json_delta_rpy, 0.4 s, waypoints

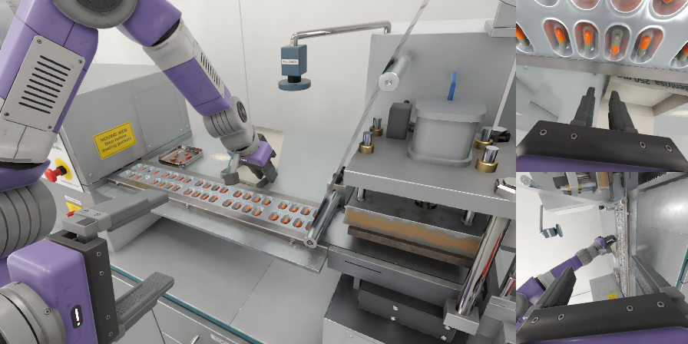R 270 236 186, -9 97 -24, 2 -23 -97, 94. L 175 652 31, 6 53 -84, -99 11 0, 26. Camera 506 85 405, -46 74 -49, 87 50 -7

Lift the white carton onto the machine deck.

{"right": {"position": {"x": -0.3, "y": 0.0, "z": 0.1}}, "left": {"position": {"x": -0.3, "y": 0.1, "z": 0.0}, "rotation": {"roll": -0.1, "pitch": -0.1, "yaw": 0.1}, "grip": 0.00}}
